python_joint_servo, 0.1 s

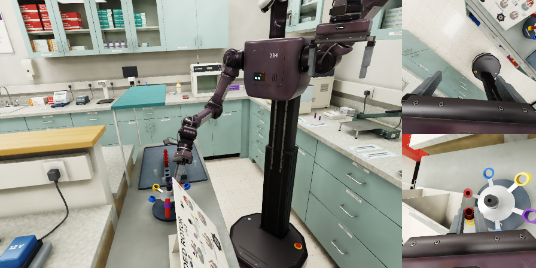R joints 13 19 -20 86 -28 -47 78, 609 -136 167, 60 22 -77, -27 -85 -45, 18. L joints -7 144 20 100 -84 54 117, 421 354 608, 0 0 -100, 0 -100 0, 110. Torso joints 941. Base. Camera 1098 518 684, -66 -66 -36, -70 72 -5
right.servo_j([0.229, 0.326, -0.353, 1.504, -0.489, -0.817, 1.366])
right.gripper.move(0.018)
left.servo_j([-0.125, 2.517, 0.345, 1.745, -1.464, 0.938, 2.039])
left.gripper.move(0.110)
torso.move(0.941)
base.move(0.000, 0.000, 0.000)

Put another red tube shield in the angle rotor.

right.servo_j([0.229, 0.319, -0.386, 1.475, -0.440, -0.795, 1.343])
right.gripper.move(0.009)
left.servo_j([-0.126, 2.517, 0.345, 1.744, -1.463, 0.938, 2.039])
